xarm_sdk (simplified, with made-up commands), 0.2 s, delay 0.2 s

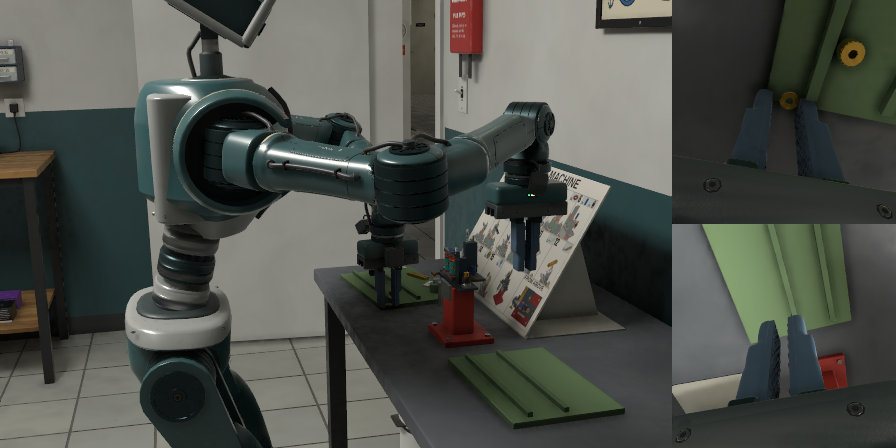R 469 -285 1040, 0 -2 -100, -100 -2 1, 8. L 350 99 872, 0 0 -100, 99 14 0, 19. Base. Camera -25 -1442 1379, 17 96 -22, 98 -18 -3
right.set_servo_cartesian([468.5, -285.0, 1040.2, 179.7, -0.9, -88.8])
right.set_gripper_position(62)
left.set_servo_cartesian([350.5, 98.9, 872.3, -180.0, -0.1, 97.9])
left.set_gripper_position(143)
base.move(0.0, 0.0, 0.0)

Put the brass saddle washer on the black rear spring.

right.set_servo_cartesian([468.5, -285.0, 1040.1, 179.7, -0.9, -88.8])
right.set_gripper_position(70)
left.set_servo_cartesian([350.0, 99.4, 875.2, -179.8, -0.1, 97.9])
